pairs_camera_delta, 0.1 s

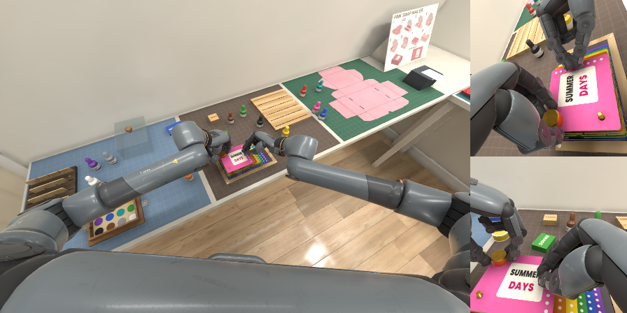R 44 -20 683, -62 49 61, -25 -86 44, 0, tips 17 41 123, 24 52 125, 6 49 123, -13 41 61. L -49 -13 684, 3 54 84, -60 68 -42, 23, tips 17 -26 124, 25 -66 125, 6 -64 125, -13 -40 67. Base. Head 4 56. Camera 640, 0 -56 -83

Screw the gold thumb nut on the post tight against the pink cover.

R: position x=+1 y=+2 z=+3 rotation rx=-0.3 ry=+0.2 rz=+0.0 thumb thumb_x=+1 thumb_y=+4 thumb_z=-1 index index_x=+0 index_y=-2 index_z=-1 middle middle_x=+0 middle_y=+1 middle_z=+0 ring ring_x=+0 ring_y=+0 ring_z=-1 | L: position x=+0 y=+0 z=+2 rotation rx=+0.0 ry=+1.5 rz=+3.2 grip=-7 thumb thumb_x=+0 thumb_y=-6 thumb_z=-1 index index_x=+0 index_y=+3 index_z=+0 middle middle_x=+0 middle_y=+2 middle_z=-1 ring ring_x=+0 ring_y=+0 ring_z=+0
